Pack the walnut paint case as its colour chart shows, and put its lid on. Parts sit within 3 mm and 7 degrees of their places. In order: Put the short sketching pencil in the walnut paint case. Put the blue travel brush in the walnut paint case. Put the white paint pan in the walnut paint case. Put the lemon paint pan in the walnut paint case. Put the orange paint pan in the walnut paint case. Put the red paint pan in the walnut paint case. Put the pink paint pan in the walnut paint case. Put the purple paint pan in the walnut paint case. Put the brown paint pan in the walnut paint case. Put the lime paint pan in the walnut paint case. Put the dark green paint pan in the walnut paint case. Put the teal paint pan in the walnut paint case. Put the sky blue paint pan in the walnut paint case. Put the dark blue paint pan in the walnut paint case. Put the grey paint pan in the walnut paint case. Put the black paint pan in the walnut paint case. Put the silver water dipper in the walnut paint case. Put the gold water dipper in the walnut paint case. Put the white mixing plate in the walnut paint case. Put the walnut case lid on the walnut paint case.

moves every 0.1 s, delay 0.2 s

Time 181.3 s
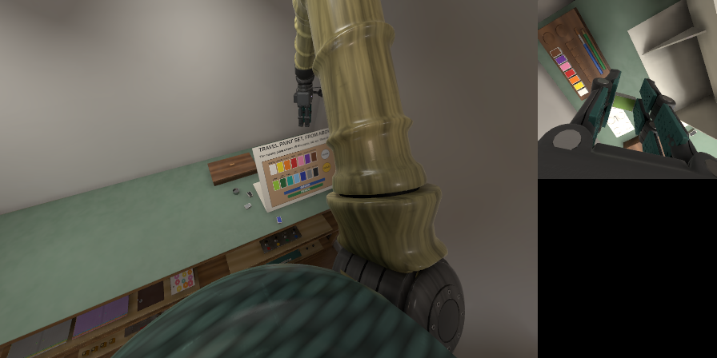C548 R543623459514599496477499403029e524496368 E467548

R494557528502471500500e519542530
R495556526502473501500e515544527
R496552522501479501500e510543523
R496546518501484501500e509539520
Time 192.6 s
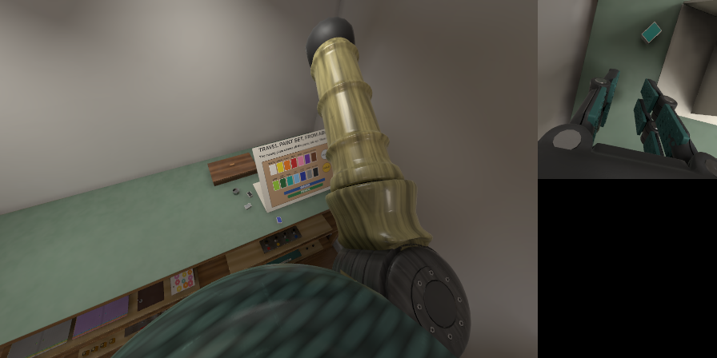C548 R591663446509595470404500472032e537529387 E467548

R512507457494526500500
R509509466496518500500e514498499
R506511478e511500500
R503509488e505503501
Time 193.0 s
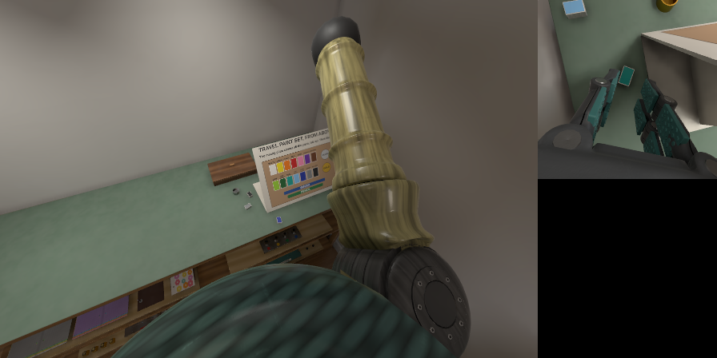C548 R596666429496592462401500511032e542528387 E467548

Re501502501
R500500499500500500500
hold
hold
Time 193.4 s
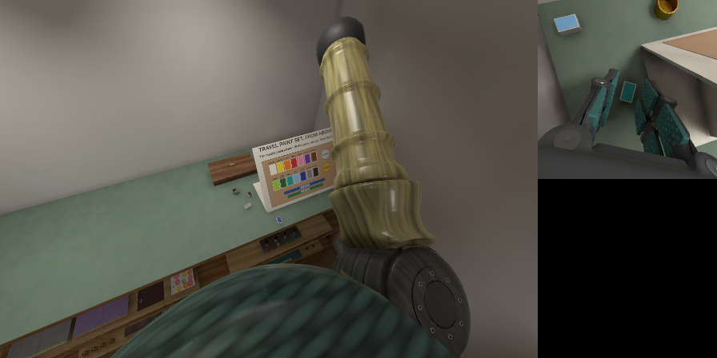C548 R597669426496592461401500512032e543529387 E467548

hold
R498504497
R497508494
R498510495
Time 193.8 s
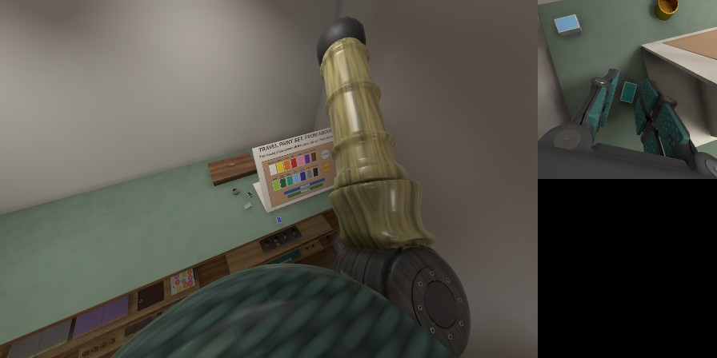C548 R597670426495592461401500512032e543529387 E467548

R499509497
R499507498
R499503499
hold
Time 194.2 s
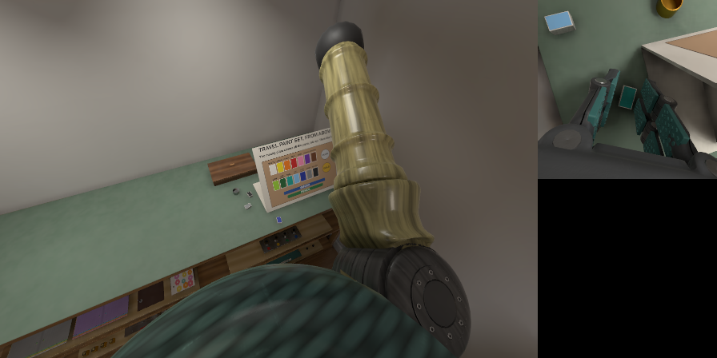C548 R597674424496592461401500512032e543531388 E467548

R500499500500500500480
hold
hold
hold
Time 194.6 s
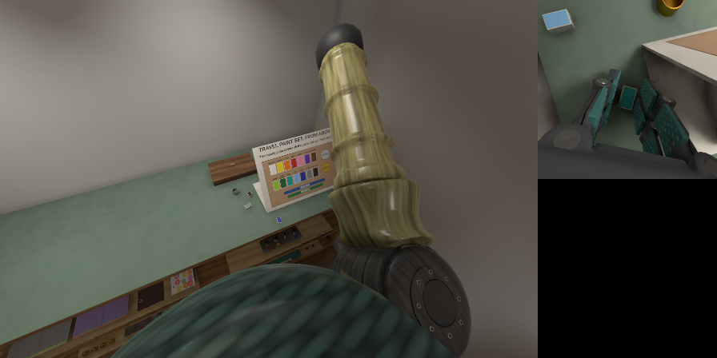C548 R597674425495592461401500512018e544532388 E467548

R499500499
R499500499500500500492
hold
hold
R499496500
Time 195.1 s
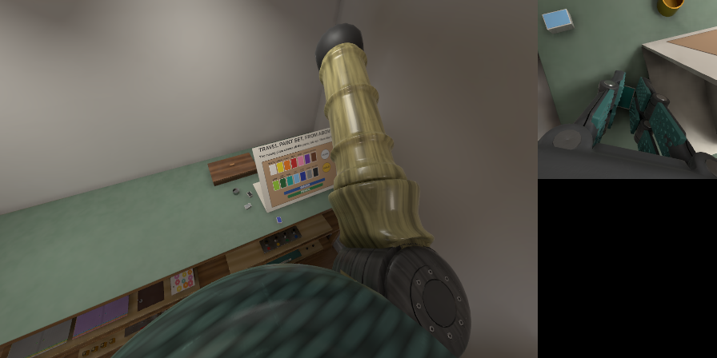C548 R597674425495592461401500512018e544532389 E467548

R499492502
R496488513501497500500
R492486527500492500500
R483481539500482500500
R475480545500474500500
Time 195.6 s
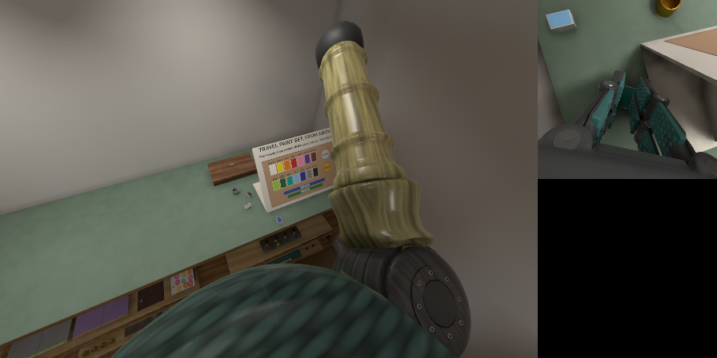C548 R596670429496592461400500509018e541531388 E467548

R472489550500470500500
R474503550500473500500
R475513546501482500500
R479517538501492500500
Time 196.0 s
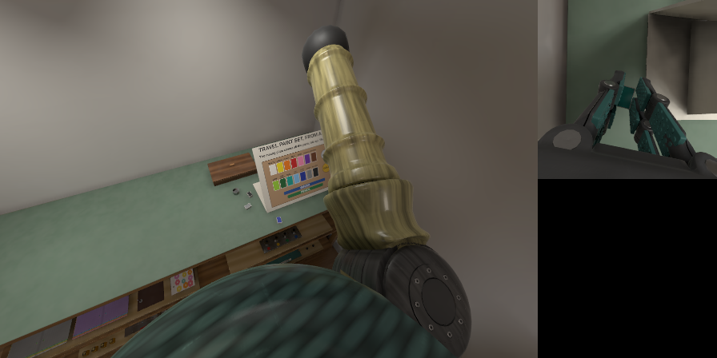C548 R586665449511592462404500471018e533538390 E467548

R485517524
R491515512
R497511503
R500506500
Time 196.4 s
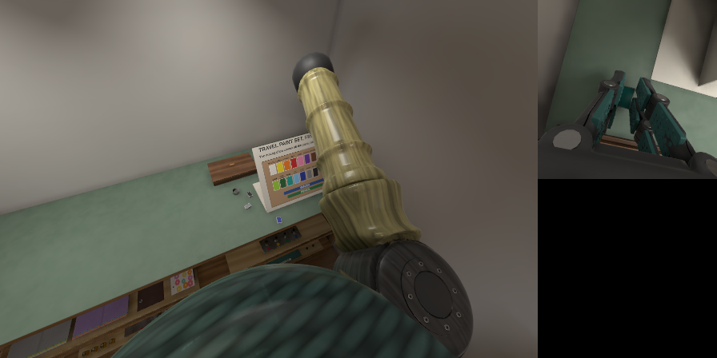C548 R577672462516592463408500460018e531550393 E467548

hold
hold
hold
hold
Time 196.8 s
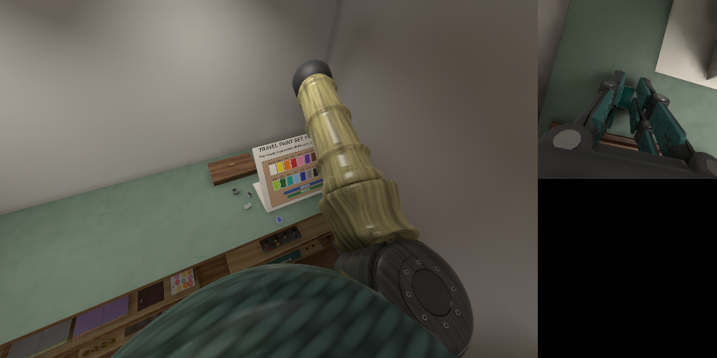C548 R577674463515592464408500461018e531551393 E467548

R500500498
hold
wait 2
R499500499500500500511
hold
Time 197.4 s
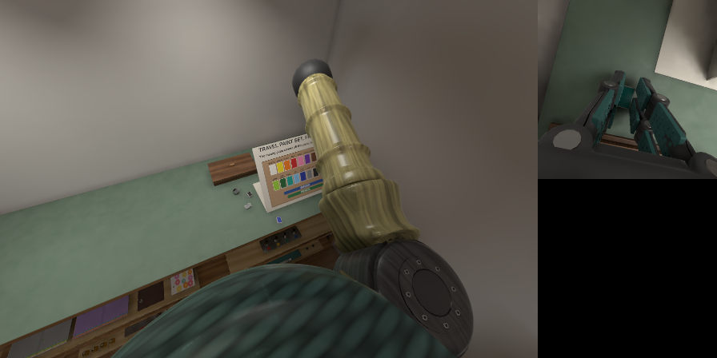C548 R577674463515592464408500461018e531551393 E467548

hold
R500499500
R500498500
R500493499
R500488499500499500515
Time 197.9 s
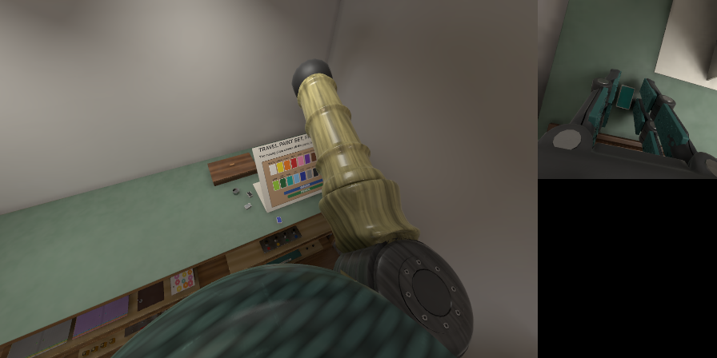C548 R577674463515592464408500461029e531551393 E467548

R500485500501496500500
R500486500503490501500
R500490500505480503500
R501494500506471504500
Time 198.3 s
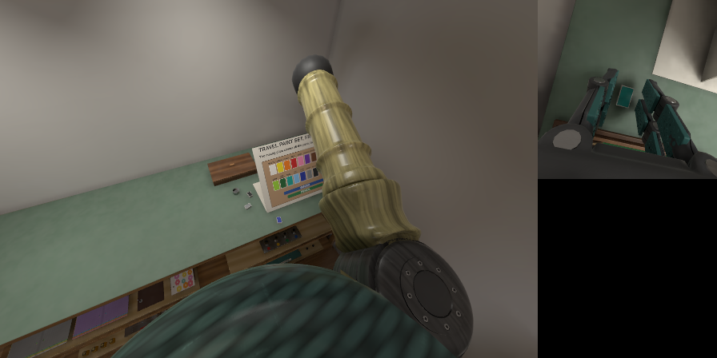C548 R577670463517592466410500457044e530545392 E467548

R501496500506466506500e509467491
R500496500506465507500e519466491
R501496500506465507500e527468491
R501497501505465508500e533473491
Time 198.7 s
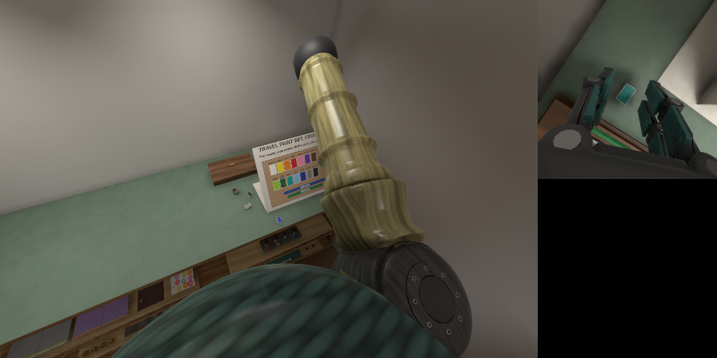C548 R578668463521596482437499423044e534532388 E467548

R500497500503466509500
R501497500502466509500
R502498500501466509500
R502499500499466509500e557495491
